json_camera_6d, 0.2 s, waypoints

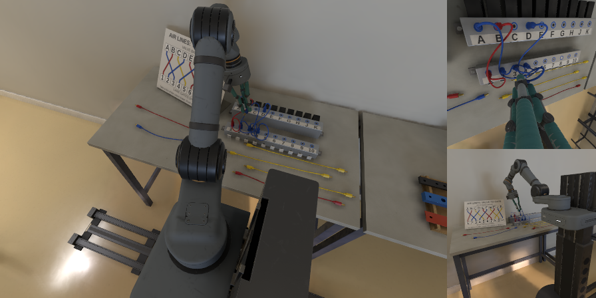R 94 -171 901, 30 65 70, 90 -44 2, 18. Base. Camera 800, 0 -57 -82
{"arm": {"position": [0.094, -0.171, 0.901], "rotation": [-0.316, -0.620, 0.719, 0.899, -0.437, 0.019], "gripper": 0.018}, "base": [0.000, 0.000, 0.000]}

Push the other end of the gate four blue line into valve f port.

{"arm": {"position": [0.123, -0.186, 0.908], "rotation": [-0.218, -0.657, 0.722, 0.877, -0.456, -0.150], "gripper": 0.000}, "base": [0.000, 0.000, 0.000]}
